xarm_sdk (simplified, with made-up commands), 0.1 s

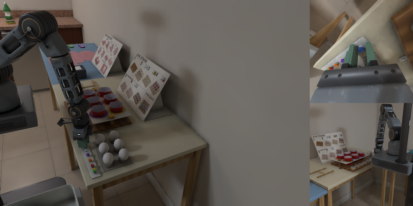R 348 -215 26, 0 0 -100, 50 87 0, 24. Base. Camera 220 -1051 705, 44 75 -49, 88 -48 6
arm.set_servo_cartesian([347.9, -214.7, 25.6, -180.0, 0.3, 150.0])
arm.set_gripper_position(219)
base.move(0.0, 0.0, 0.0)

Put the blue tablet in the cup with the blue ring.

arm.set_servo_cartesian([347.9, -214.7, 25.8, -180.0, 0.3, 150.0])
arm.set_gripper_position(101)
base.move(-0.1, 0.0, 0.0)
